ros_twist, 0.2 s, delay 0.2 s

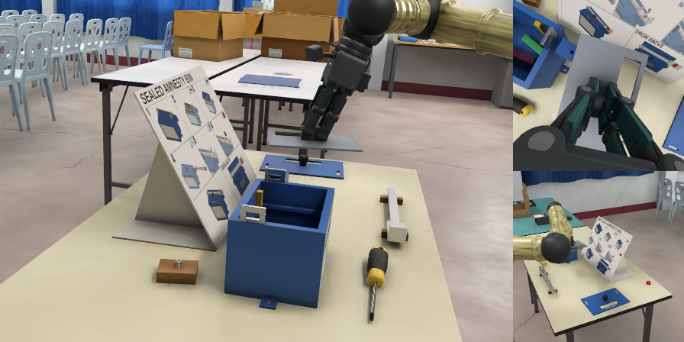R 670 -86 197, 33 7 -94, 21 -98 0, 12. Camera 601 936 425, 16 -94 -30, -98 -19 7

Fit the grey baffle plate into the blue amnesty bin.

twist: {linear: {x: 0.062, y: 0.232, z: 0.024}, angular: {x: -0.01, y: -0.01, z: 1.72}}
gripper: {position: 0.000}
